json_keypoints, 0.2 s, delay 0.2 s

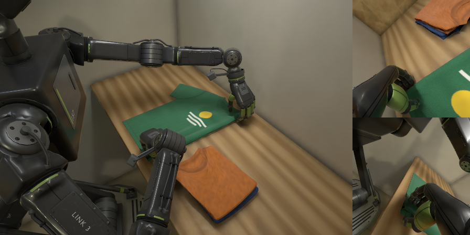R 284 -40 24, -5 16 -99, -34 92 17, 37, tips 15 20 125, 21 73 125, 4 72 125, -12 72 122, -28 75 109. L 634 82 27, -6 17 -98, -35 92 18, 37, tips 15 -21 125, 21 -73 125, 4 -73 125, -13 -72 122, -27 -75 109. Base. Camera 306 -563 661, 11 73 -68, 98 -18 -5
{"right": {"points": [290.4, -59.3, 142.4, 294.3, -66.2, 19.3, 274.5, -13.2, 29.1], "thumb": [15.1, 20.3, 124.6], "index": [21.0, 73.0, 125.1], "middle": [3.8, 72.5, 125.1], "ring": [-12.3, 71.9, 122.0], "little": [-27.5, 74.9, 108.7]}, "left": {"points": [641.0, 61.6, 145.4, 624.2, 108.4, 32.5, 644.2, 55.6, 22.2], "thumb": [14.8, -20.8, 124.8], "index": [21.0, -73.0, 125.5], "middle": [3.9, -73.2, 125.0], "ring": [-12.5, -72.3, 121.7], "little": [-27.4, -74.7, 109.3]}, "base": [0.0, 0.0, 0.000]}

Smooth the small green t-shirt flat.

{"right": {"points": [290.7, -57.6, 144.2, 296.5, -70.7, 21.8, 276.8, -18.0, 28.3], "thumb": [15.0, 20.5, 124.6], "index": [21.1, 72.6, 125.2], "middle": [3.8, 72.7, 125.2], "ring": [-12.2, 72.8, 121.9], "little": [-27.4, 74.8, 109.6]}, "left": {"points": [640.8, 62.4, 146.2, 626.8, 103.1, 30.7, 646.7, 50.7, 23.7], "thumb": [15.0, -21.3, 125.0], "index": [21.3, -73.0, 125.6], "middle": [3.9, -72.2, 125.0], "ring": [-12.2, -72.6, 121.8], "little": [-27.2, -75.5, 109.7]}, "base": [-0.1, 0.0, 0.000]}
